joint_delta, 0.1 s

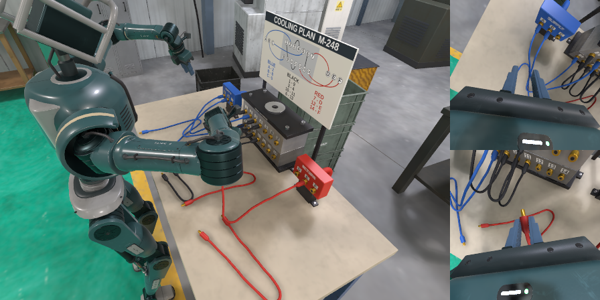R joints 108 47 -118 121 -112 47 47, 467 -117 190, 43 31 -85, 60 -80 1, 16. L joints 113 68 -103 114 -100 85 65, 475 337 290, 37 14 -92, 33 -95 -1, 28. Torso joints 480. Base. Camera 115 -763 808, 34 67 -67, 90 -45 1

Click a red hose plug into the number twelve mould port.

R467430533494408585724484 B500500500
